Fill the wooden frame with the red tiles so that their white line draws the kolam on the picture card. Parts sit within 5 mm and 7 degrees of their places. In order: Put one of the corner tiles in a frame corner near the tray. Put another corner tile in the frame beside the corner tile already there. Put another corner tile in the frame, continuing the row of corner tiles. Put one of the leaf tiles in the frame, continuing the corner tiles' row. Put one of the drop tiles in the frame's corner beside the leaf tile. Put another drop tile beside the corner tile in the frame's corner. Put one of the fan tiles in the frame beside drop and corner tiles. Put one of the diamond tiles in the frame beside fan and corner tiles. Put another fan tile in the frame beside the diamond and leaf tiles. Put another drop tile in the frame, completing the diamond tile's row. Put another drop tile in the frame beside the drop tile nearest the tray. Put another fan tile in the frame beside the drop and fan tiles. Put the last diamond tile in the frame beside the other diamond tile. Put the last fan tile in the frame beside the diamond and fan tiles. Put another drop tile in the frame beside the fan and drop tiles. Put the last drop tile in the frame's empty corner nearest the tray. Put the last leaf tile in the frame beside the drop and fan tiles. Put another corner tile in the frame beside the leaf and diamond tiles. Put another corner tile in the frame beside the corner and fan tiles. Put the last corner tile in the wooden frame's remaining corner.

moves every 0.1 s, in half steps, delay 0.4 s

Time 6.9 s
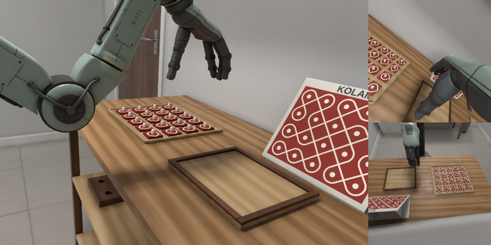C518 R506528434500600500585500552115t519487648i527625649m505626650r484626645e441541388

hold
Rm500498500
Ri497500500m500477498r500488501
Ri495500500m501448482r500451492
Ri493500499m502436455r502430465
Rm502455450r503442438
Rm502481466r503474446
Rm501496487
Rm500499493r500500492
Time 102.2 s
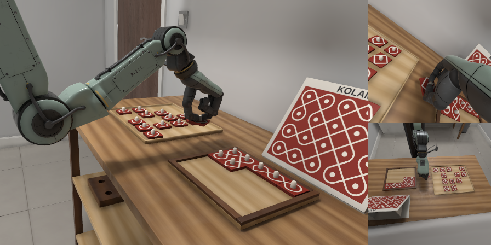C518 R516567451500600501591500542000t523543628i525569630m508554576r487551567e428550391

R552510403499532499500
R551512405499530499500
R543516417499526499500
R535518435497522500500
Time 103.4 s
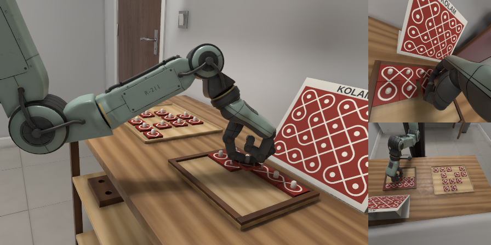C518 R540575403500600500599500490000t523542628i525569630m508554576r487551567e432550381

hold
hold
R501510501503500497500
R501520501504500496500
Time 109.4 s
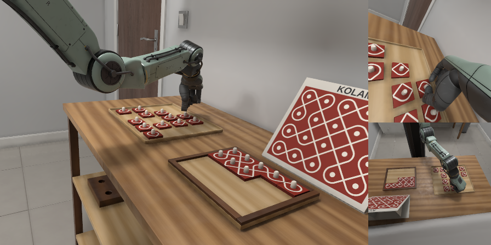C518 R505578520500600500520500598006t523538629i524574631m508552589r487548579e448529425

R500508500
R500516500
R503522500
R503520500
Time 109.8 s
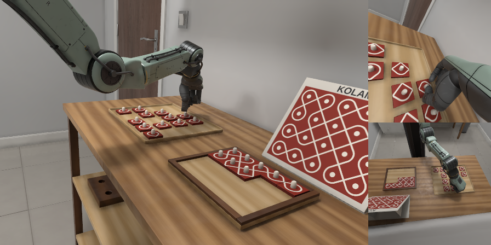C518 R505578520500600500520500598006t523538629i524574631m508552589r487548579e448529425

R500514500
R500510500
R500504500
Ri500501500
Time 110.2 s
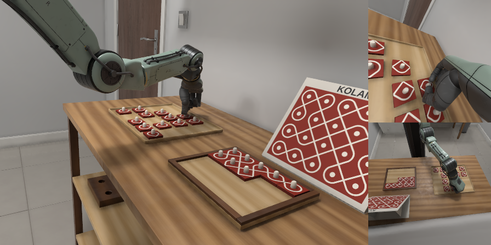C518 R506582520500600500520500598006t523538629i524574631m508552589r487548579e448529425

Rt499501500i500498500
Rt499505500i500495500
hold
Rt500504500i501495500
Rt500499499i500499499
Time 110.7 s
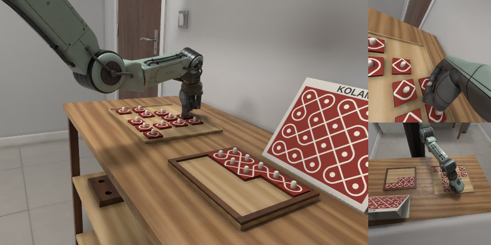C518 R506584520500600500520500598006t523538629i524574631m508552589r487548579e448529425

Rt501501498i501498498m500500499r500500499
Rt501504497i501496497m500500496r500500496
Rt501505498i501495498
Rt501505498m500500496r500500496
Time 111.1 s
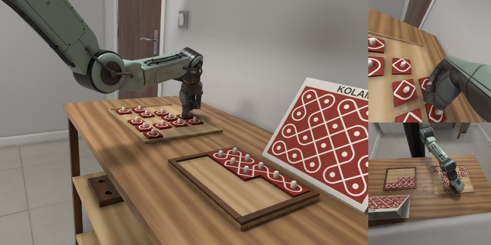C518 R506584520500600500520500598000t522542629i524570631m508552589r487548579e448529425

Rm500500496r500500497
Rm500500496r500500497
Rt500505498i500495498m500500496r500501497
Rm500500496r500501497
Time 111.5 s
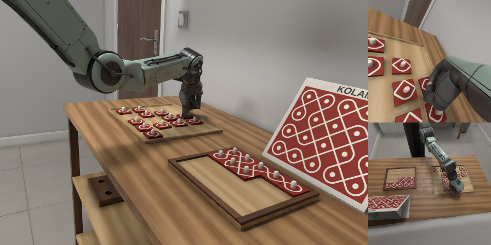C518 R506584520500600500520500598000t522542628i525569630m508552586r487549576e448529424

R500498500
R500492500t501505498m500500497r500501497
R500484497
R503472492500504500500m500501498
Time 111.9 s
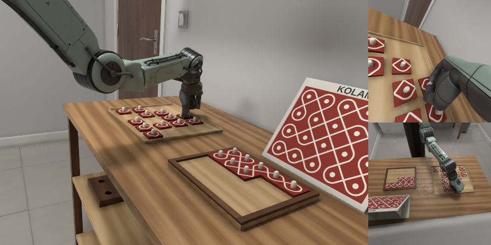C518 R506584520500600500520500598000t522542628i525568630m508552581r487549572e448529424

R507464480500508500500i501495498r499501499
R513456461500518500500
R518456440499526501500
R523458425499532501500
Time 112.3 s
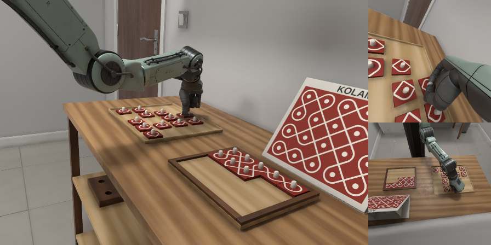C518 R506582520500600500520500598000t522542628i525568630m508552577r487550569e448529424

R529462414499534501500
R532470408499536501500
R535476405499538501500
R534482404499538501500
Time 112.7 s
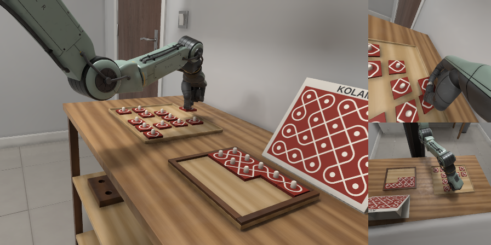C518 R508573512500600500532499595000t522542628i525568630m508553576r486551568e446533419

R534486401497538500500
R536492397497536500500
R536496397497536500500
R536500397499536501500
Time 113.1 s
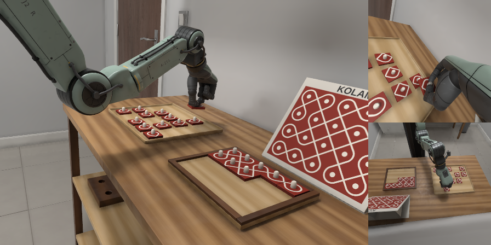C518 R515566492500600501557499582000t522542628i525568630m508553576r486551568e443539410

R536502397499536501500
R534504395497538500500
R534506395497538500500
R533508394497536500500
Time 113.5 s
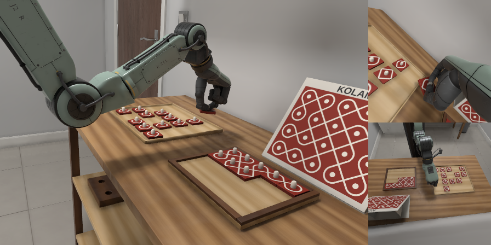C518 R523563470500600501577499563000t522542628i525568630m508553576r486551568e440544401

R533510394497536500500
R532512395497536500500
R530512397499538499500
R530514397499538499500
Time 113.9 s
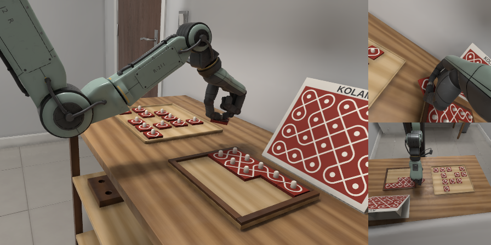C518 R530564447500600501592500539000t522542628i525568630m508553576r486551568e438546393

R530516399499538501500
R528520404499538501500
R527522408497536500500
R522522420497532500500
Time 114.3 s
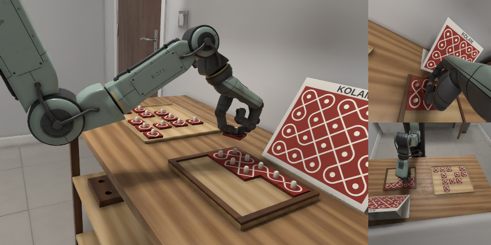C518 R537566424500600501599500513000t522542628i525568630m508553576r486551568e436548387

R518522437499526499500
R513522458499518499500
R505520476497510500500
R502514490
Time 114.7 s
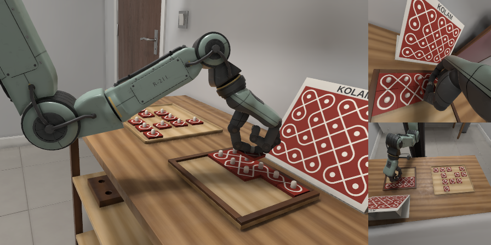C518 R543570402500600501599501484000t522542628i525568630m508553576r486551568e437548383

R500508497
hold
R500500500
hold
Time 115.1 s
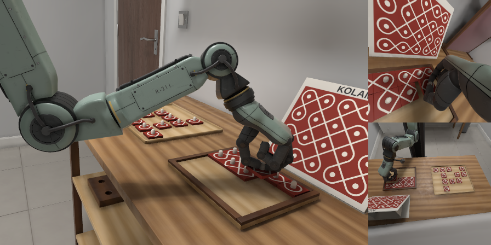C518 R546574392500600501595500470000t522542628i525568630m508553576r486551568e438548381

R500500500500502500500
hold
hold
R500510500497502494500
R500520500493504490500
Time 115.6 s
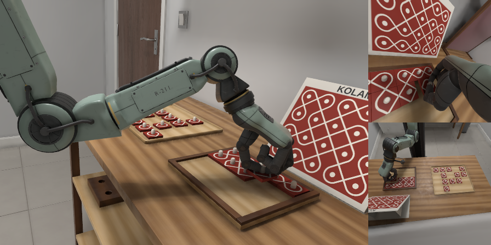C518 R546576392500600500595500470000t522542628i525568630m508553576r486551568e437548381

R500524503495504491500
R500522503t502505499i501495497m500501499
R500518500
R500510500
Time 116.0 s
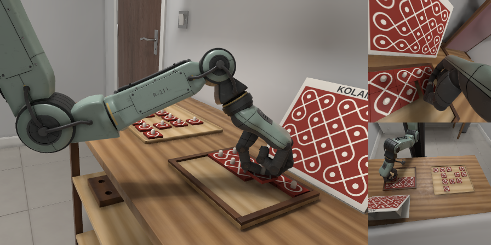C518 R547577392503600498595497468000t522542628i525568630m508553576r486551568e436549381

R501504504
R501502507
R503502506
hold
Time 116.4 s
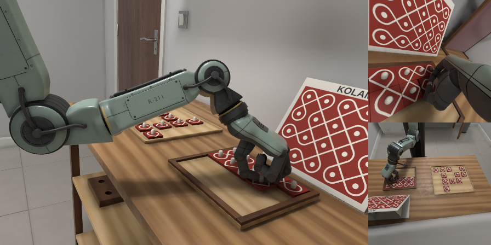C518 R547582392505600497594494467000t523542628i525568630m508554575r486551568e433550381

hold
Rt501504499i501496498
Rt500501499i500499499
Rt500499500i500501500
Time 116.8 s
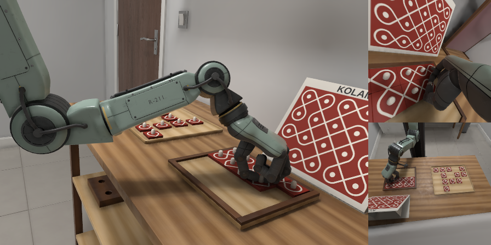C518 R547582393505600497594494467000t522542628i525568630m508554575r486551568e433549381

hold
Rt500499500i500501500
hold
Rt501497500i500503500
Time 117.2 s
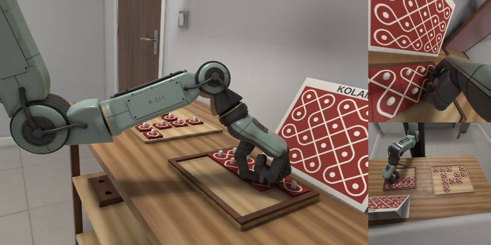C518 R547582393505600497594494467001t522541628i525569630m508554575r486551568e433549381

Rt501496500
hold
hold
hold
R500492500
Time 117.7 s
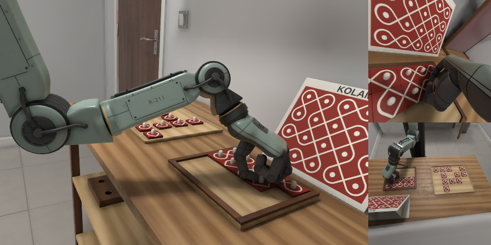C518 R547582393505600497594494467005t522539628i525571630m508554575r486551568e433549381

R499484501
R497472506501496501500t499501501i499501500m500499505r500498504
R492464512501492501500t499502500m500498509r501497507
R482466527500484503500m500498509r501497508
R470474544501476504500t500501500i500501500m500500507r500499507
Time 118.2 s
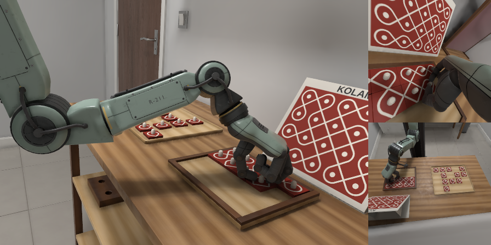C518 R547582393505600497594494467008t523537628i525573630m508554575r486551568e433549381

R461480558501468504500m500500505r500500505
R457486566501464504500
R456490570501464504500m500500502
R453496570501464504500
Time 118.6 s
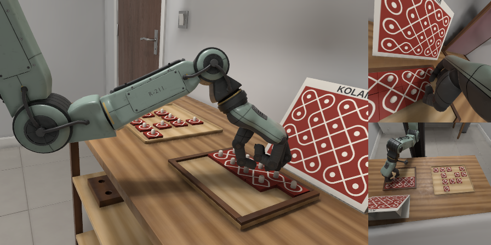C518 R545575396504600498596495474006t522538628i524574631m508552584r487548574e434549382

R453498573501464504500m500500501
R451498574503462503500
R451500574503462503500
R451500577503464503500
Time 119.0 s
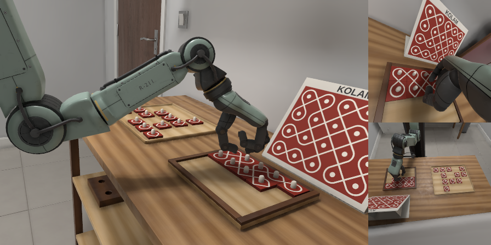C518 R536571410502600499600498499006t522538629i524574631m508552588r487548579e430550383

R450500578501464501500
R450502578501464501500
R450502578501464501500
R450500578501462501500
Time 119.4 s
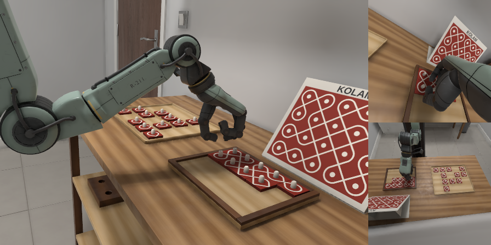C518 R525571426501600499596499527006t522538629i524574631m508552589r487548579e426551384

R451498577501462501500
R451500577501464501500
R450500576501464501500
R451502574501464501500
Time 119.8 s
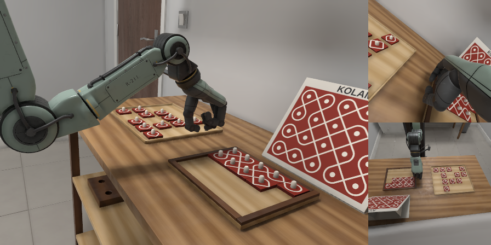C518 R514571444501600499585500552006t522538629i524574631m508552589r487548579e424551386

R453504573501464501500
R453506573501464501500
R454508572501462501500
R457512569501464501500
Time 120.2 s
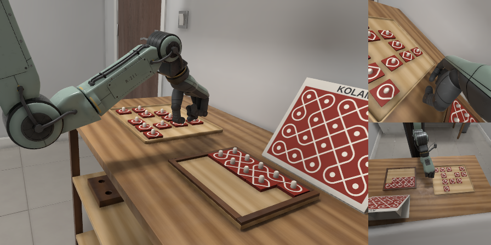C518 R503571461501600499567500574006t522538629i524574631m508552589r487548579e424551389

R463516558503470500500
R471520545503476500500
R479522530501484501500
R488520516501490501500
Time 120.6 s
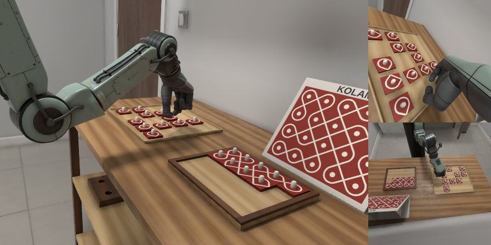C518 R492572477500600499544501590006t522538629i524574631m508552589r487548579e426550394

R495514507
R500508503
hold
hold
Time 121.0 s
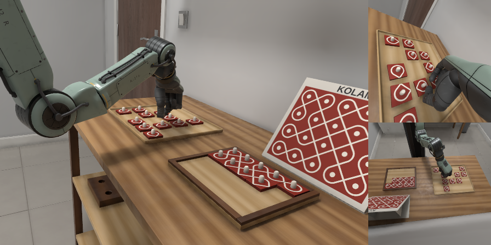C518 R486576487500600499527501596006t522538629i524574631m508552589r487548579e427548398

hold
hold
hold
R500510500
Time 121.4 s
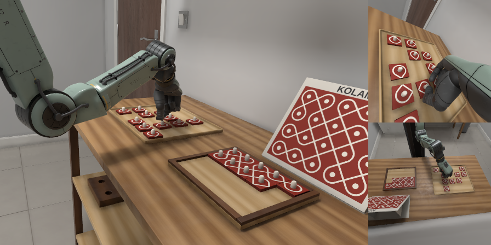C518 R485578488500600500525500597006t522538629i524574631m508552589r487548579e427549398

R500518500
R499522499
R500520500
R500516500
R500510500
hold
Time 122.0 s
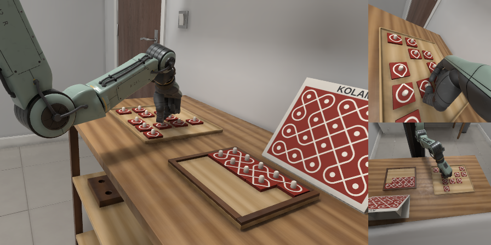C518 R485581488500600500525500597006t522538629i524574631m508552589r487548579e426549398

hold
Rt500501500i500498500
Rt500505500i500495500
hold
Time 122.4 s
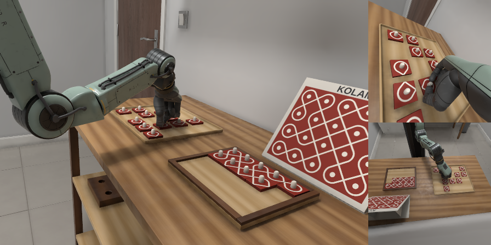C518 R485584488500600500525500597006t522538629i524574630m508552589r487548579e426549397

Rt500504500i500495500
Rt500499500i500499500
Rt500501499i500498499m500500499
Rt501503497i501496497m500500497r500500497
Rt501505497i501495497m500500496r500500496
Rm500500496
Rt501505498i501495498m500500496r500500497
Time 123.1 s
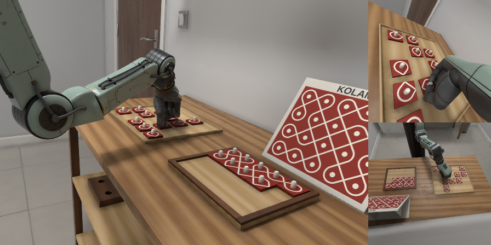C518 R485584488500600500525500597000t522542629i524570631m508552589r487548579e425549397

Rm500500496r500500497
Rm500500496r500500497
Rm500500496r500501497
Rm500500496r500501497
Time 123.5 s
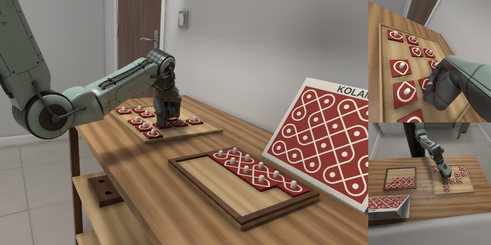C518 R485584488500600500525500597000t522542628i525569630m508552585r487548576e425549397

R500492500
R500484497m500501498r500501497
R505472493500504500500
R511464485500508500500
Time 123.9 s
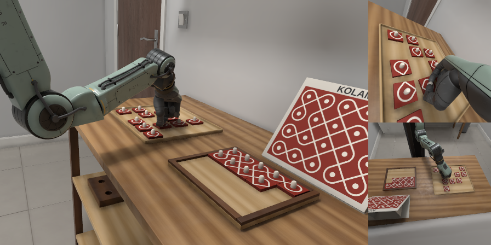C518 R485584488500600500525500597000t523542628i525569630m508552580r487549572e425549397

R521458467500516500500m500501499r500502499
R532456452499526501500
R541458438499532501500
R546462431500534500500
